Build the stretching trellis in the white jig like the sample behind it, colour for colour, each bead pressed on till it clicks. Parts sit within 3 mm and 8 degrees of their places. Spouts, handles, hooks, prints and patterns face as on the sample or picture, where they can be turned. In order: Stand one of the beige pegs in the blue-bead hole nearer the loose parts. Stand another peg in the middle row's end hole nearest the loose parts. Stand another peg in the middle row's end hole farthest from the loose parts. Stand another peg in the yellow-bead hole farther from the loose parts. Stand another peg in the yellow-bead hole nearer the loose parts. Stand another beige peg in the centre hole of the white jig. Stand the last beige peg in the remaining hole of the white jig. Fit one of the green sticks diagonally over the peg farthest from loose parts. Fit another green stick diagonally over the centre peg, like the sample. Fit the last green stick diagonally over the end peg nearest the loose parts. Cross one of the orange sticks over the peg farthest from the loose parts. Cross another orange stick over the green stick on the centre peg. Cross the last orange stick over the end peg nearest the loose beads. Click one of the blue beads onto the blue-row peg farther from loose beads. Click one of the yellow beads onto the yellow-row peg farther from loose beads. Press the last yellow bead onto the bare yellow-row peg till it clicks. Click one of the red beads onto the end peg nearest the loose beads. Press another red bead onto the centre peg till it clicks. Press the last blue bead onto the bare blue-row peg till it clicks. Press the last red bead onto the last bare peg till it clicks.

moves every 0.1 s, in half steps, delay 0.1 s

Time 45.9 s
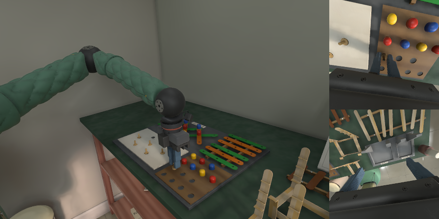C520 R588545286500600500554500416110e512478185 L502601391500600500554500416016e417516479

hold
L498498502500500500484
hold
hold
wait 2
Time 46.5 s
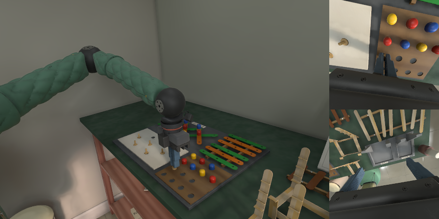C520 R588545286500600500554500416110e512478185 L502601391499600500554500416004e417516479

hold
L498492500
L498466500
L495442503500498498500e490472496
L485444526500486498500
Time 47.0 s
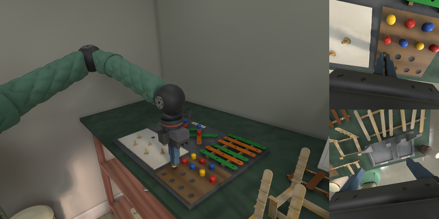C520 R588545287500600500554500416110e512478185 L502595391500600500555500416004e415512479

L476462555500472500500
L468480580500466502500
L461492595500466500500e422508531
L458494600500466500500e416510530
